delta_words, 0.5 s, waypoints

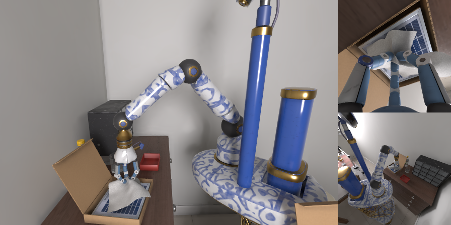R -177 438 632, 0 100 0, 40 0 -92, 8, tips 0 -11 146, 10 6 145, -11 6 145. Camera 512, 0 23 97, 100 0 0

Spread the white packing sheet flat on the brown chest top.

R left 1 up 114 tipaway 0 open 2t500499501i501500501m499501501
